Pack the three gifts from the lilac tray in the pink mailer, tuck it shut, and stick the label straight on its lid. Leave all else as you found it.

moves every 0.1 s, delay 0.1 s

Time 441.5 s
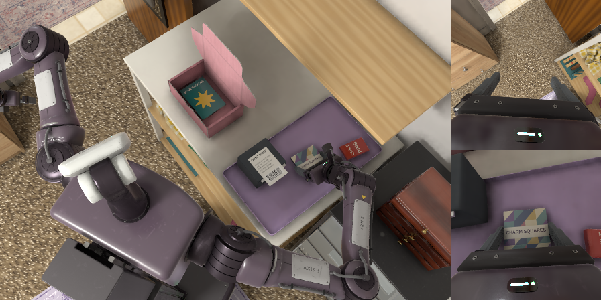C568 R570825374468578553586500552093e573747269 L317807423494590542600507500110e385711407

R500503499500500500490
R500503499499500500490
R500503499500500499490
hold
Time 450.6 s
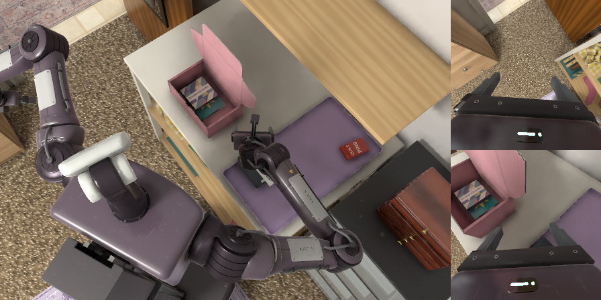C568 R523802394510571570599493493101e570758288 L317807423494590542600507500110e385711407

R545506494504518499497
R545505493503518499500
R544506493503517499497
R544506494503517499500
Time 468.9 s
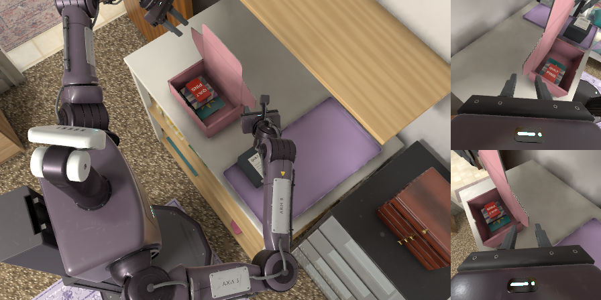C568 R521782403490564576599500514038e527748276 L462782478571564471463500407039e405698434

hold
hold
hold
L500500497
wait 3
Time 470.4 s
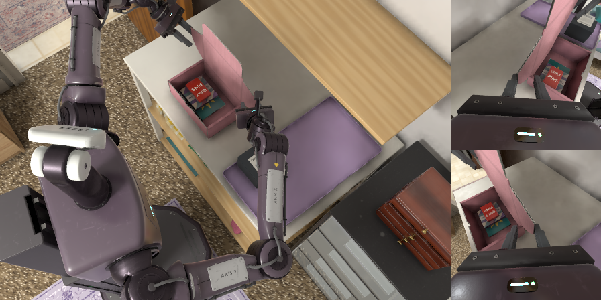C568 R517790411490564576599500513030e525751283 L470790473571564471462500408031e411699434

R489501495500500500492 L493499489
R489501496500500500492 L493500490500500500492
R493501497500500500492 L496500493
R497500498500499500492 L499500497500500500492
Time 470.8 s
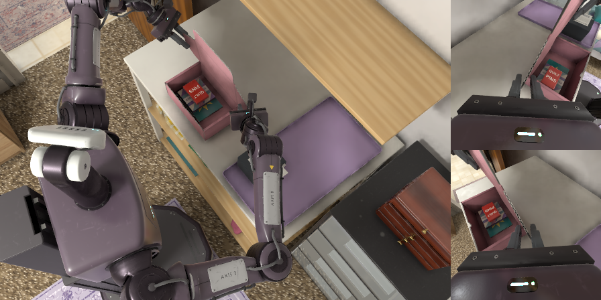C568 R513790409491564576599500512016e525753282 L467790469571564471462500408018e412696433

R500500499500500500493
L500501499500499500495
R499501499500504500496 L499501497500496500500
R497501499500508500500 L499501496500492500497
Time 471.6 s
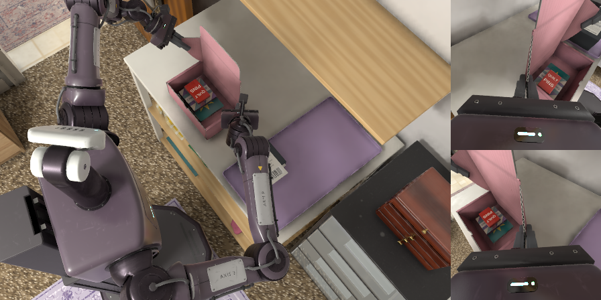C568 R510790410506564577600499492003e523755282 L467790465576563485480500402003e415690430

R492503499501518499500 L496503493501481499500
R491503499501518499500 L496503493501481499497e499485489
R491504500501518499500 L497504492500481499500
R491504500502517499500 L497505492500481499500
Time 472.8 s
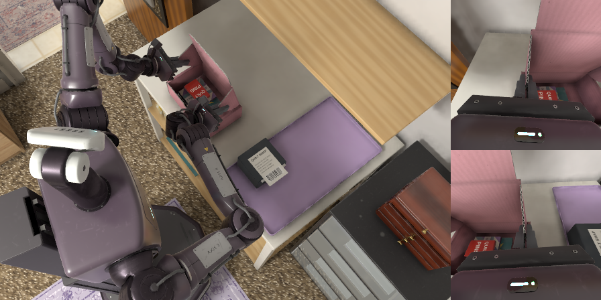C568 R498793411567550556564499423003e509761304 L465793454572550549556501417003e411684426

R491516498504505496500 L496517493502494494500
R494515497503499496500 L495516496503499496500
R497514498502497495500 L496514498503501497500e479526507
R498512498501498497519 L496512499502501498500e480521502
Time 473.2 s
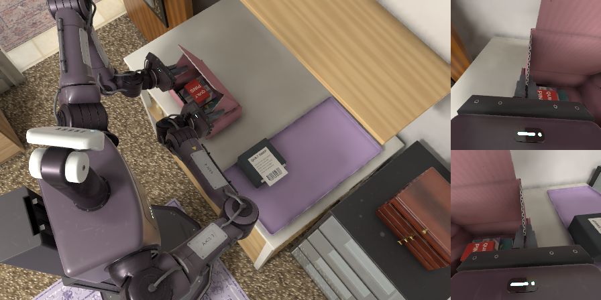C568 R495798409574539555559501420003e507756310 L463798452573539557562499421003e400701434

R499509499500499499500 L498509499501501499500
hold
R500505501
hold
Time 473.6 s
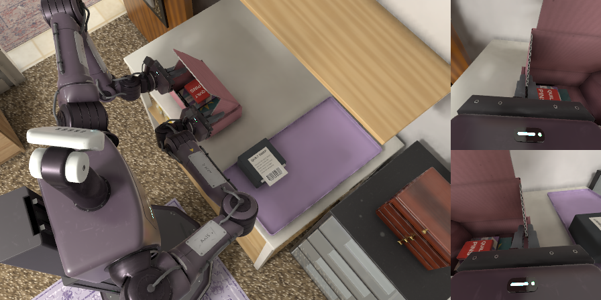C568 R495800409575535556560500420015e507754311 L462800451575535557560500420002e393709435

hold
hold
hold
R492497494
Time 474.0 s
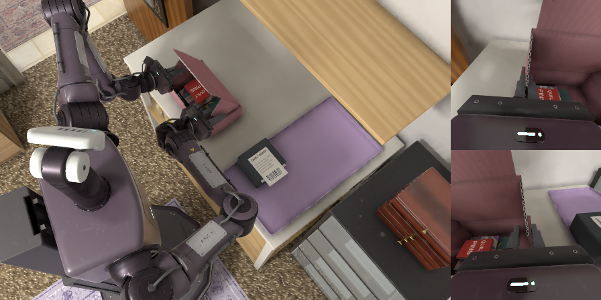C568 R495801409574536556560500420022e507755311 L462800451575535557560500420002e393709435

R484493487
R478489483500499500500
R478488480499498500507
R489486479497493499500
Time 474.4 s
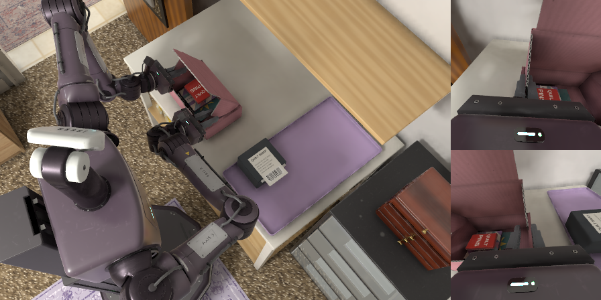C568 R488797404573537557561500421022e507756310 L462799451575535557560500420002e393709435

R502485480496488499513
R512486481495485499500
R516487483494484499519
R516488484493484499500
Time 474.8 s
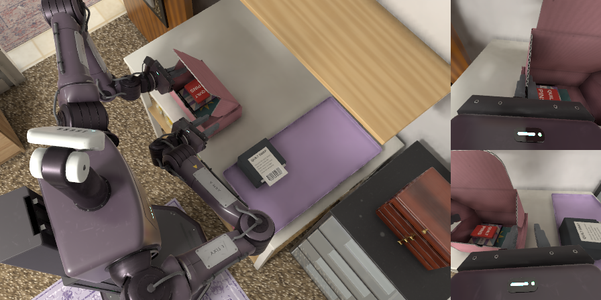C568 R489790395562540567575494434041e516754300 L462800451575535557560500420002e393709435

R515488485493484499506
R515487487494483498500
R515486492494483498505e516484463
R514484499494483499500e510491468
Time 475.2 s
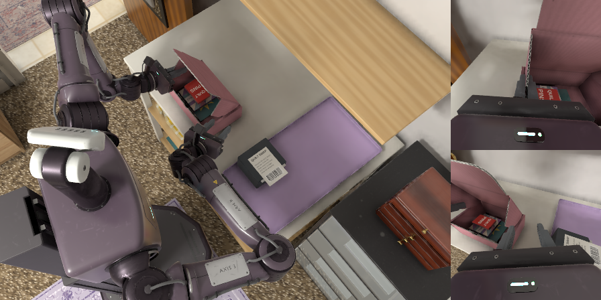C568 R496784389545546577589486456052e527746283 L463800451575535557560500420002e393709435

R512483504494484499503e508490479
R511481511494484498500
R511479517494484498504
R511479519494483499500
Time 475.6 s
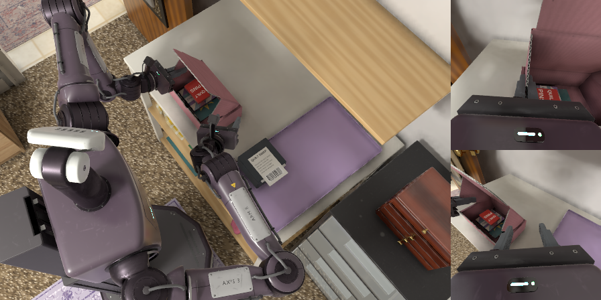C568 R501775393526552581596481481060e530741274 L463800451575535557560500420002e393709435

R510478519495483499503
R509478519495483498500
R509478519495483498504
R507479520495483499500
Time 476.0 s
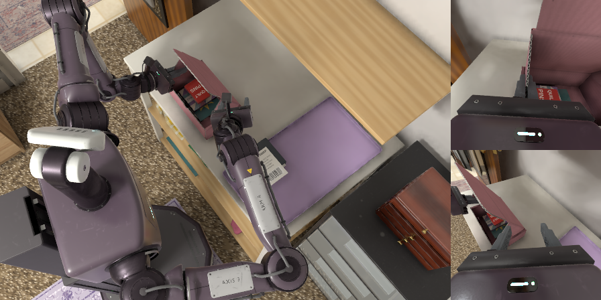C568 R506765401507559581597478508067e531732276 L463800451575535557560500420002e393709435

R503481522494483499500
R494486527494484498500
R484491533495484498500
R475499537495485498500
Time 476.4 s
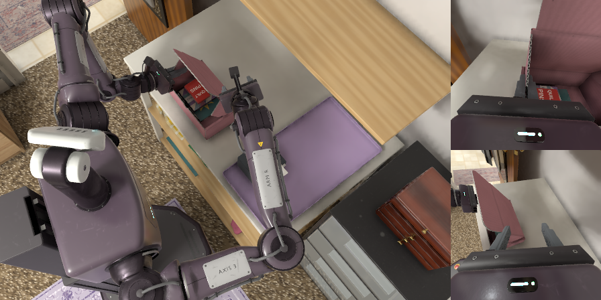C568 R505758413488566574591478534067e528724286 L463800451575535557560500420002e393709435

R470504538496487498500
R469505537497489499500
R471504534497490499500
R477504526497492499500
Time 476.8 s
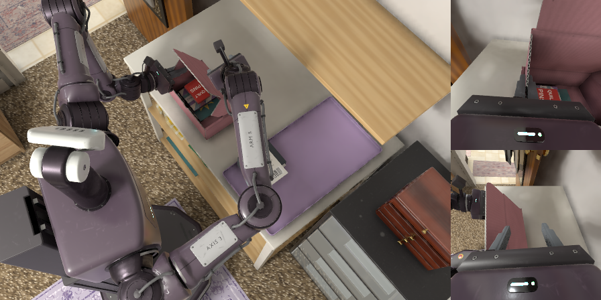C568 R493759429476571566582479553067e517718306 L463800451575535557560500420002e393709435

R484503517499494499500
R493502508500497499500
hold
hold
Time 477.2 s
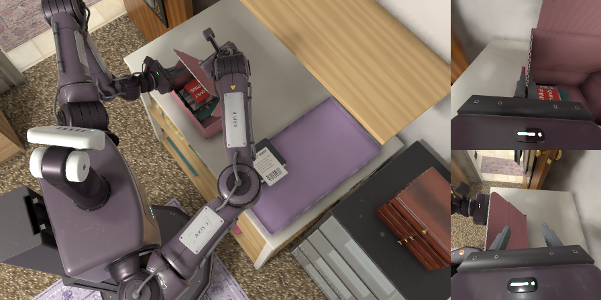C568 R487760436472573563577479560067e507715317 L462800452575535556560500420002e393709435

hold
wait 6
R500501500
hold
hold
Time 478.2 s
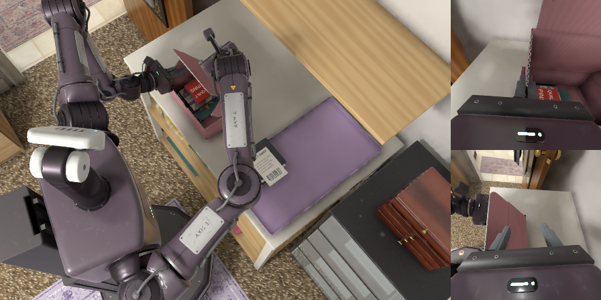C568 R487760436472572563578479559067e507715317 L463800451575535557560500420002e393709435

hold
R493504493
R487508488
R484512486500501500500
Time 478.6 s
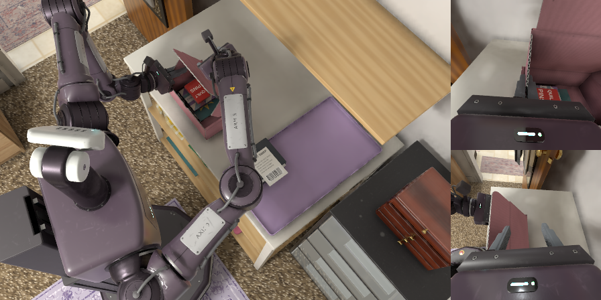C568 R485761435472572563578479559067e508715317 L463800452575535556560500420002e393709435

R483515487
R485519489
R488524491499500500503 L500503500
R493529494499500500503
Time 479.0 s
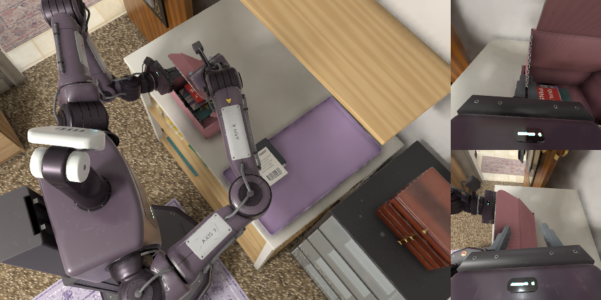C568 R479767430472572563578479558066e512720313 L462800451575535556560500420003e393709435

R498531497
R505530501
R509527505
R512522506
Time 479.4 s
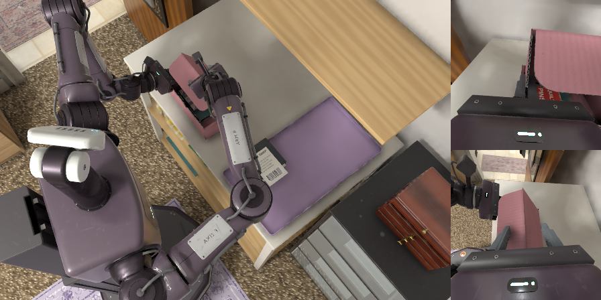C568 R478778430471572563579480559067e513726312 L462800452575536556560500420002e393709435

R512515506500500499487
R504509501
R496503495500500498476
R492500493
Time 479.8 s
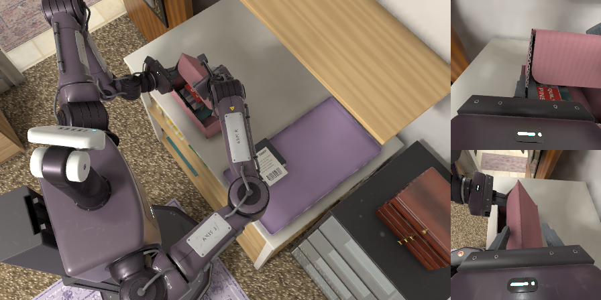C568 R480782431471572563578480559068e512728314 L463800452574536556560500420002e393708435

R492499493 L499501498499500501520
R496499496 L499501498499500500500
L499502498
R500501499500500500497
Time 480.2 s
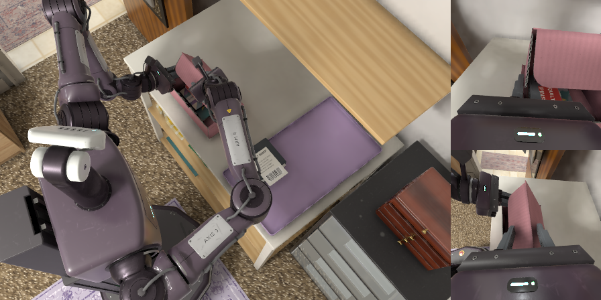C568 R478782429472573563578479559046e513728312 L462800452573537557561500421016e394708435

hold
hold
L499500498
L492496493e500494498
L485493488e497492497
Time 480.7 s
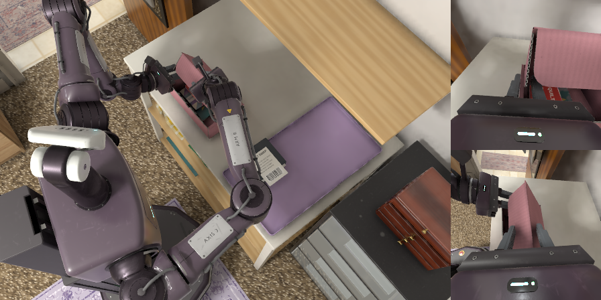C568 R478782429472573563578480559045e513728312 L462800452574537557561500421022e394708435

L479490483
L476489482501502500500e503489498
L478491490500508501500e507479495
R499502498501500499500 L482493500500513502500e513473493
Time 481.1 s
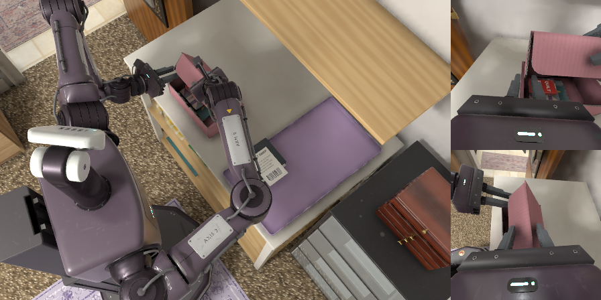C568 R478782429472573563578479559045e513728312 L454796445574537556560500420022e393705434

R496505496503500497500 L486495506500516503500e513473492
R493509494504500494500 L488497509499517503500e508477492
R491513493506500492500 L489498510499517503500e507481493
R490515493507500491500 L489498511499517503500
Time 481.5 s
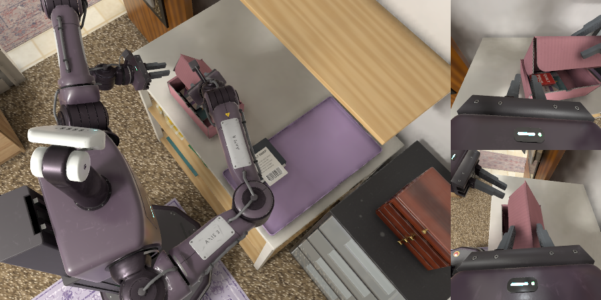C568 R477783428475571566577474558045e514729311 L447793447583541537540501409022e397695431

R491517493507500491500 L490498511499517504500
R492518494507500490500 L489498510500517504500e502494497
R493518494507500490500 L488498510500518503500e493496497
R493518494507500491500 L488497510499517503500e493500499
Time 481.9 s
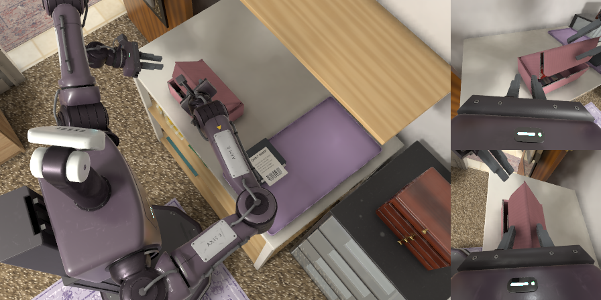C568 R473789425485567573572457554045e516732308 L443792452588546514515502401022e399692430

R494518495506500491500 L489497510499517503500e497502501
R496517496506500491500 L490498510500516503500e497505502
R497515497506500493500 L491499508500513503500
R496513497504500495511 L493499505500509502500
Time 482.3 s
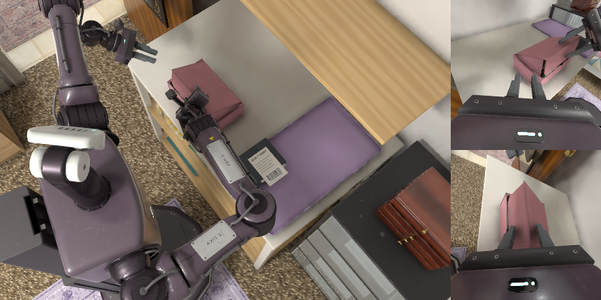C568 R470796423494560579565442549045e516734308 L438791457586550491489501401022e396694431

R495509495502500497500 L496499501
R493507493501500499521 L499500499500501500500
R491507493 L500500499
R492509494499500501524
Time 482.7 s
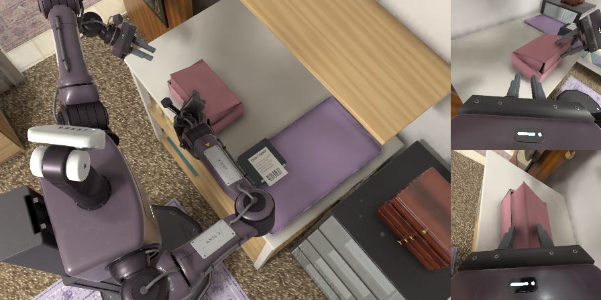C568 R468800422497557582562437546046e516736308 L436791459584552484481500402022e395695431

R494509495498500502500
R496510495497500504500
R495512495496500506500
R496512496495500506500
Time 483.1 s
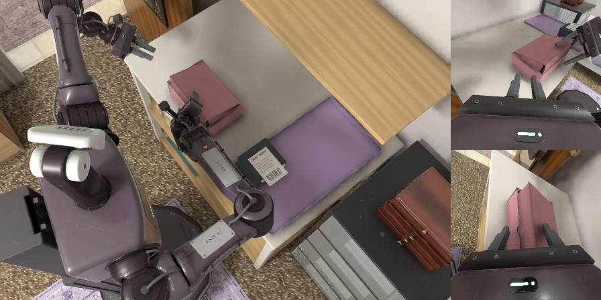C568 R466804420495559580564440548071e516738308 L436791459584552484481500402022e395696431

R497512497496500504500
R497512497498500502500
R498512498
R499511498
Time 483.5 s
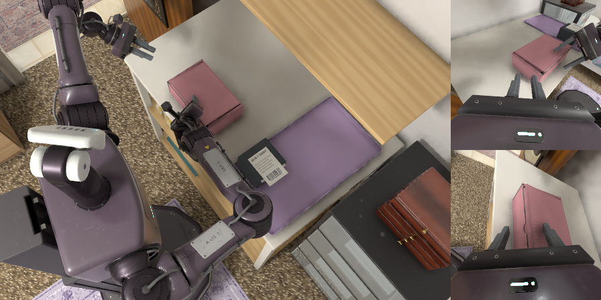C568 R464809419492563577568447551071e515741308 L436790459584552484481500402022e395696431

R499508499e500506498
R500503499e501503498
R502495497
R504487495
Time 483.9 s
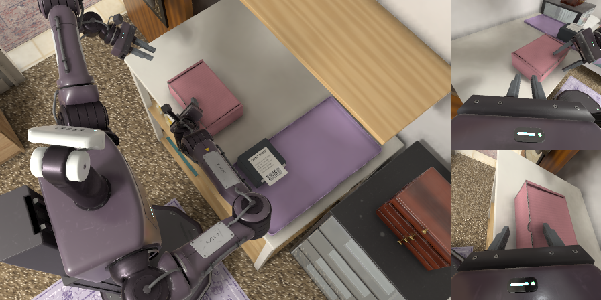C568 R464811419491563577568447551071e515743308 L436791459584552484481500402022e395696431

R505480493
R505478491
R505481492
R504485495
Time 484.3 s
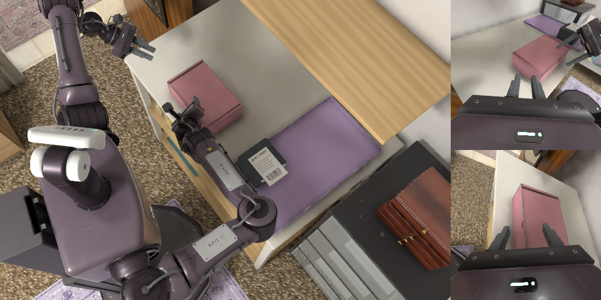C568 R466804416492563577568447551070e518739305 L436790459584552484481500402022e395696431

R501492497
hold
hold
hold
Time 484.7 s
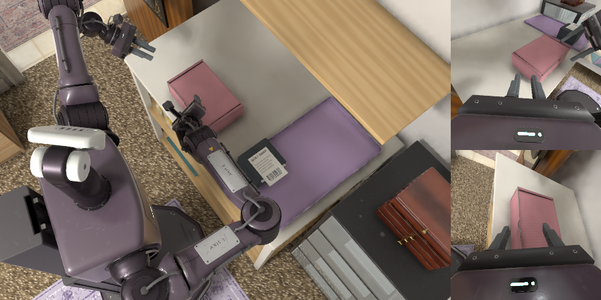C568 R467800415492563577568447551070e519737303 L436790459584552484481500402022e395696431

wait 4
R505499494501503503497
R510498489501506506500
R516497483502509509500
R519496480502511512500
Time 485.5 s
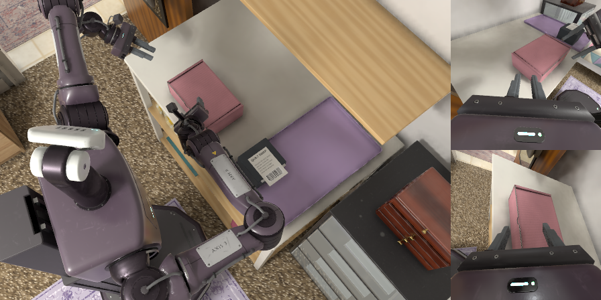C568 R470799412492562578574451546070e521738300 L436791459584552484481500402022e395696431

R521496479502512513500
R521496479502513513491
R521496478502513513500
R521496478502512512497
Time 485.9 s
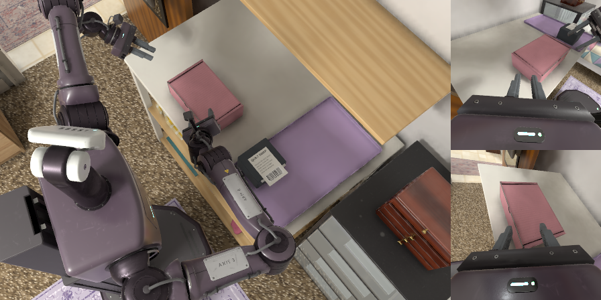C568 R479797403496558581590466529058e526742287 L436790459584552484481500402022e395696431

R521496478502513512500
R521497478502513513496
R521497479503512513500
R521497478502512513497
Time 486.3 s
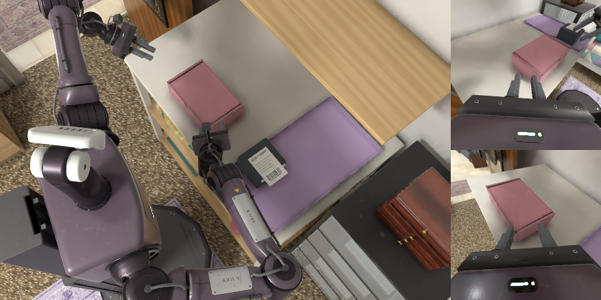C568 R489795394501556583598484510051e529745273 L436790459584552484481500402022e395696431

R521496478502513512500
R521496478502513512497
R521497478502513513500
R522497478502513513497
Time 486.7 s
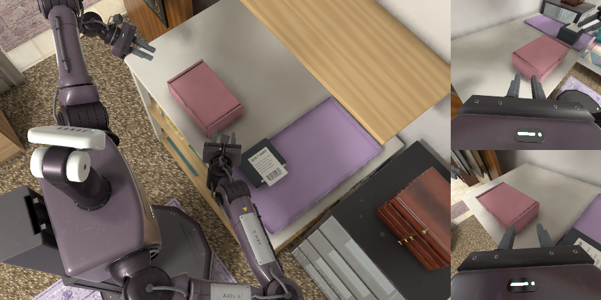C568 R499793384506554584599503490045e529747259 L436790459584551484481500402022e395696431

R521497478502512512500
R521497478502512512496
R521497478502513513500
R521497477502513513497
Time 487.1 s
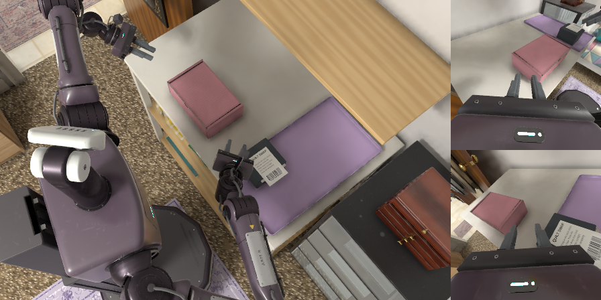C568 R508791375512553584593523472038e527748246 L436790459584552484481500402022e395696431

R522497477502513512500
R522497478502512512497
R521497478502512513500e494490478
R521498477502513513500
